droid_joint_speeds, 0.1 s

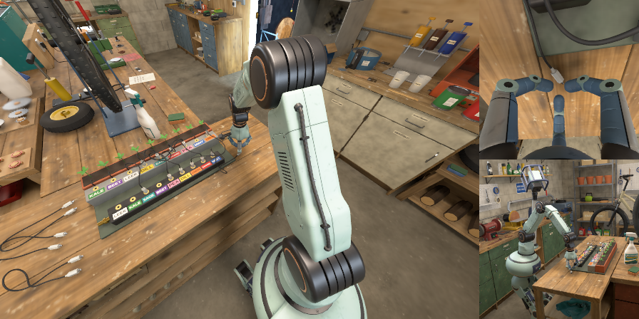R joints 18 29 97 4 46 16, 474 -161 921, -1 1 -100, 80 -60 -1, 20, tips 0 -19 133, 15 9 132, -16 9 132. Torso joints 267. Base. Camera 34 165 1510, 50 -37 -78, -60 -80 0

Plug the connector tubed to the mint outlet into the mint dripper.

[-0.03, 0.13, 0.06, 0.01, -0.20, 0.02, 0.85, 0.000, 0.000, 0.000, 0.000, 0.000, 0.000, 0.000, 0.000, 0.000, 0.000, 0.000, 0.000, 0.00]
